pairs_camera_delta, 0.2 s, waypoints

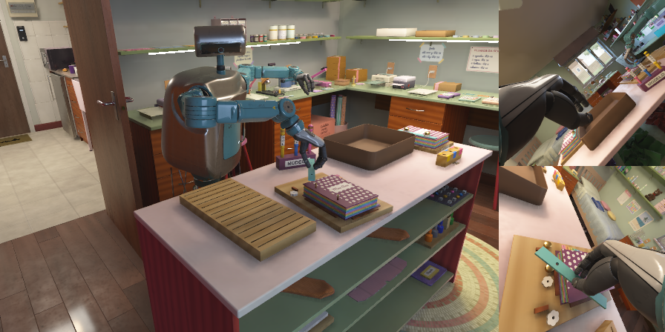R 218 -4 1204, 3 92 38, 99 3 -17, 8, tips 15 35 123, 21 57 125, 4 60 125. L 322 -407 1880, 27 92 -29, -26 36 90, 14, tips 15 -32 124, 21 -61 126, 4 -61 125. Base. Camera 1385, -3 -92 -38

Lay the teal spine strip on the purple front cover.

R: position x=+6 y=+6 z=-16 rotation rx=-0.3 ry=-9.2 rz=-3.8 grip=-2 thumb thumb_x=+0 thumb_y=+1 thumb_z=-1 index index_x=+0 index_y=+0 index_z=-1 middle middle_x=+0 middle_y=-1 middle_z=-1 | L: position x=+0 y=+0 z=+0 grip=-1 thumb thumb_x=+0 thumb_y=+1 thumb_z=+0 index index_x=+0 index_y=-1 index_z=+0 middle middle_x=+0 middle_y=+0 middle_z=+0
